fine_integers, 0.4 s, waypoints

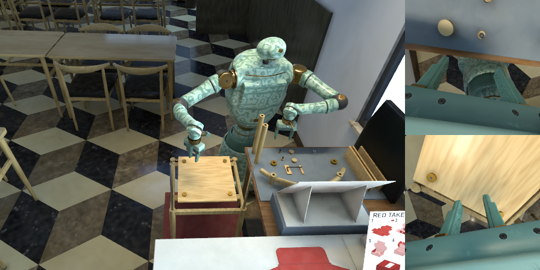R 439 -492 867, 0 0 -100, 82 57 0, 36. L 343 95 846, 1 0 -100, -25 -97 0, 80. Base. Camera 1525 -747 1976, -74 20 -65, 22 97 5
43896,-49177,86663,14512,27840,-7,3610,34283,9493,84631,31145,-4010,108,7968,0,0,0

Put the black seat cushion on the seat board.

43900,-49251,86605,14518,27849,-6,3610,34285,9431,84630,31153,-4011,104,7968,3516,7193,-824
